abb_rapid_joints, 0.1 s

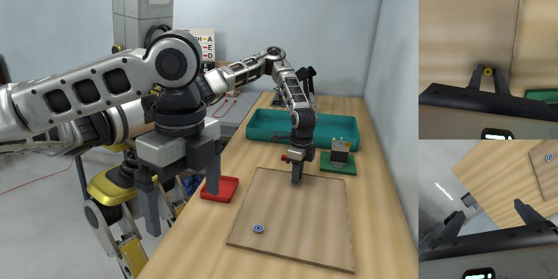R joints 125 44 -101 83 -67 107 -141, 462 -257 1099, 0 0 -100, 0 100 0, 110. L joints -51 115 30 116 95 -63 47, 371 336 823, 0 0 -100, -10 99 0, 26. Torso joints 337. Base. Camera 732 -503 1369, -60 68 -42, 75 66 -3
T_ROB_R: MoveAbsJ [124.6,44.3,-100.6,82.5,-67.1,106.8,-140.7], vmax, fine, tool0;
T_ROB_R: g_MoveTo 110.0;
T_ROB_L: MoveAbsJ [-50.7,114.7,30.0,115.6,94.9,-62.8,46.7], vmax, fine, tool0;
T_ROB_L: g_MoveTo 25.6;
Set_torso [337.4];
Set_base [0.0,0.0,0.0];

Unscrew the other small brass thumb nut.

T_ROB_L: MoveAbsJ [-48.2,113.9,30.3,116.1,95.8,-65.3,35.7], vmax, fine, tool0;
